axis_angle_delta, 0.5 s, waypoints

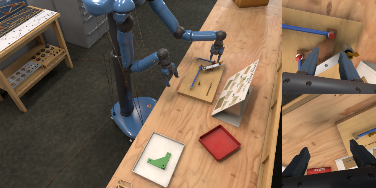R 411 -215 169, 35 0 -94, 28 95 10, 94. L 639 194 113, 0 0 -100, 100 -6 0, 48. Base. Camera 688 -1325 1286, -29 61 -74, 92 39 -3

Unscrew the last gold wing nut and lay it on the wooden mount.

right position: 0.0 -0.1 0.0; rotation: -0.09 0.64 0.76 0.8
left position: 3.2 -1.6 0.0; rotation: -0.01 0.02 -1.00 10.8
base: 0.0 0.0 0.0
